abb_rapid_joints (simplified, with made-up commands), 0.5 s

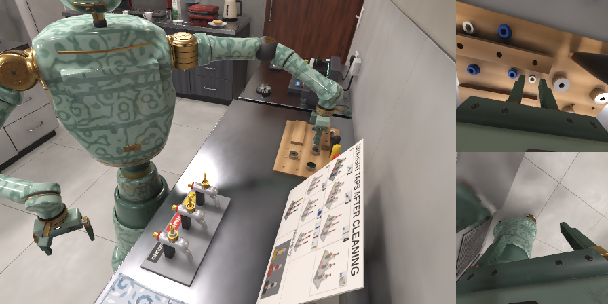R joints 18 47 -45 116 77 -109 84, 327 -249 822, 0 0 -100, 0 -100 0, 110. L joints 87 87 -108 61 125 -79 41, 312 704 939, 0 0 -100, 72 -69 0, 29. Torso joints 390. Base. Camera 959 -31 1561, -71 35 -61, 43 90 2
T_ROB_R: MoveAbsJ [18.4,46.6,-44.9,116.2,77.2,-109.5,84.4], v10, fine, tool0;
T_ROB_R: g_MoveTo 110.0;
T_ROB_L: MoveAbsJ [86.6,87.1,-108.4,61.4,125.3,-79.0,40.5], v10, fine, tool0;
T_ROB_L: g_MoveTo 28.7;
Set_torso [390.3];
Set_base [0.0,0.0,0.0];

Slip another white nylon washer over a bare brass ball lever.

T_ROB_L: MoveAbsJ [86.6,87.0,-108.4,61.8,125.0,-78.9,41.0], v10, fine, tool0;
Set_base [0.1,0.2,0.0];
